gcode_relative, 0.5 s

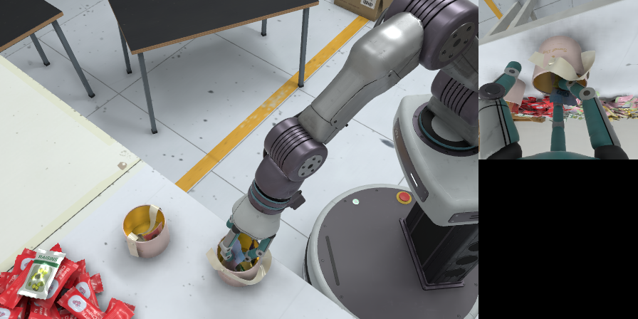R 498 219 61, 37 18 -91, -3 98 18, 39, tips 0 -61 123, 7 4 124, -9 5 125. Camera 526 546 751, -6 -60 -80, -100 9 0

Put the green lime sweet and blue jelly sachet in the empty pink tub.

G91 G1 X-0.7 Y-2.1 Z12.5 A0.0 B-0.4 C0.5 S36.3
